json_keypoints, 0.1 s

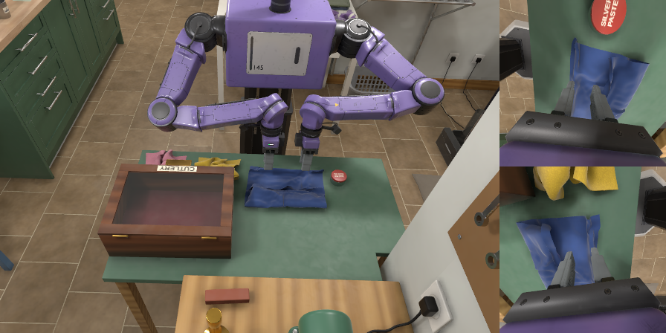R 325 -17 60, 16 0 -99, -99 1 -16, 32. L 326 111 61, 16 -1 -99, 99 -1 16, 32. Base. Camera 1150 -117 931, -68 3 -73, 0 100 4
{"right": {"points": [305.7, -17.0, 178.8, 351.2, -16.9, 64.8, 299.7, -16.5, 56.2]}, "left": {"points": [306.3, 111.6, 179.6, 351.6, 110.4, 65.4, 300.1, 110.9, 56.9]}, "base": [0.0, 0.0, 0.000]}

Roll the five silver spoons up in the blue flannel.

{"right": {"points": [311.6, -16.9, 185.5, 341.6, -16.5, 66.3, 289.4, -16.1, 64.7]}, "left": {"points": [311.7, 110.9, 186.2, 341.4, 110.0, 67.0, 289.3, 110.4, 65.4]}, "base": [0.0, 0.0, 0.001]}
